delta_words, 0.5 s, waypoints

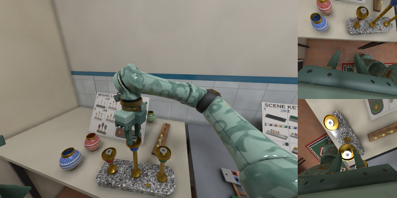R -55 257 293, 0 100 0, 51 0 86, 35. L -289 300 139, 23 86 45, 89 0 -45, 45. Base. Head -36 20. Camera 480, 0 34 94, 100 0 0

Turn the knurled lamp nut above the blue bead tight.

R right 1 up 1 away 1 ccw 55 close 35 L right 0 B500500500 E500500
